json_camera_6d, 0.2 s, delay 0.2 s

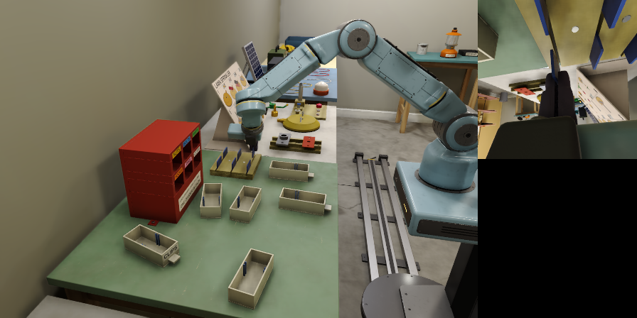R 50 -40 1158, 8 62 78, -98 -9 18, 1. Base. Camera 552, -1 -89 -45
{"arm": {"position": [0.050, -0.040, 1.158], "rotation": [-0.182, 0.777, -0.603, -0.980, -0.091, 0.178], "gripper": 0.001}, "base": [0.000, 0.000, 0.000]}

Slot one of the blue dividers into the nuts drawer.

{"arm": {"position": [0.042, -0.018, 1.072], "rotation": [0.250, 0.768, -0.590, -0.961, 0.123, -0.247], "gripper": 0.000}, "base": [0.000, 0.000, 0.000]}
